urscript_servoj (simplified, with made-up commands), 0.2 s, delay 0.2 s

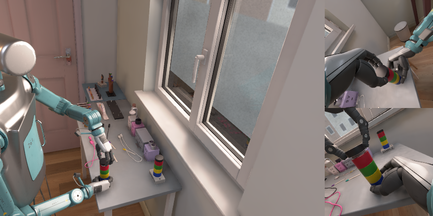R joints 4 0 -39 73 -48 1 124, 403 99 14, 18 91 -38, 98 -19 0, 24, tips 14 20 124, 14 73 125, 6 45 63. L joints 30 38 -47 119 43 -67 4, 403 103 125, 0 0 -100, -62 78 0, 37, tips 16 -20 124, 24 -73 125, 7 -73 125. Torso joints 351. Base. Camera 376 -864 980, 25 84 -49, 97 -23 11
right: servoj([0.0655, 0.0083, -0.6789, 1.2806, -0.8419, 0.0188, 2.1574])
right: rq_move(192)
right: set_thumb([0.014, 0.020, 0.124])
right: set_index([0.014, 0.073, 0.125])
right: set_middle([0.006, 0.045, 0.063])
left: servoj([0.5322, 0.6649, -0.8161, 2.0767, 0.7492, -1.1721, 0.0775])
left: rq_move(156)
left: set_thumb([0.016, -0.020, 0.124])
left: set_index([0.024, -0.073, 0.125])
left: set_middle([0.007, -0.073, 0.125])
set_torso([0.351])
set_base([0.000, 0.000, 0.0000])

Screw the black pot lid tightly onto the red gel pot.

right: servoj([0.0654, 0.0064, -0.6768, 1.2785, -0.8433, 0.0205, 2.1558])
right: rq_move(231)
right: set_thumb([0.016, 0.047, 0.117])
right: set_index([0.019, 0.047, 0.117])
left: servoj([0.5226, 0.6626, -0.8215, 2.0616, 0.7406, -1.1543, 0.0686])
left: rq_move(195)
left: set_thumb([0.017, -0.042, 0.119])
left: set_index([0.022, -0.061, 0.123])
left: set_middle([0.006, -0.063, 0.122])
